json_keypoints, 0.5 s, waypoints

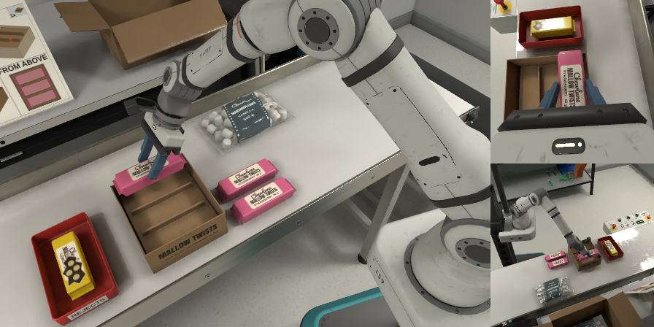R 573 -416 138, 55 16 -82, 28 -96 -1, 51. Base. Camera 485 198 784, -15 -64 -75, -96 28 -5
{"arm": {"points": [507.8, -435.4, 237.0, 563.4, -381.7, 138.5, 583.1, -450.4, 138.1]}, "base": [0.0, 0.0, 0.000]}

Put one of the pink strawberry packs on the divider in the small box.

{"arm": {"points": [507.3, -434.7, 203.6, 563.6, -382.8, 105.2, 582.1, -447.8, 104.8]}, "base": [0.0, 0.0, 0.001]}
